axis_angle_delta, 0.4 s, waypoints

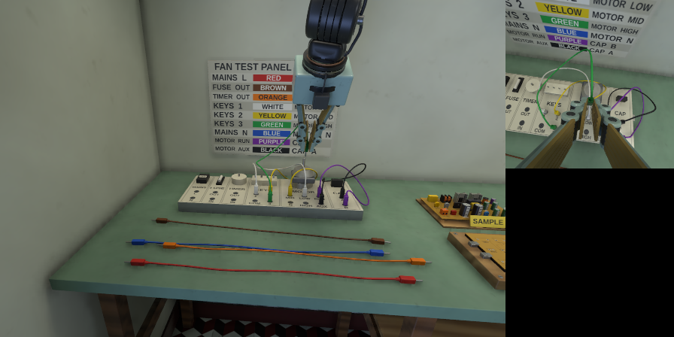R 267 -751 206, 2 -52 -86, -100 -1 -1, 11. Base. Camera 361 2 416, 8 -93 -36, -100 -8 1

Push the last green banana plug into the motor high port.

position: -0.4 8.0 -6.0; rotation: 0.91 0.42 -0.08 1.1; gripper: 0.0
base: 0.0 0.0 0.0
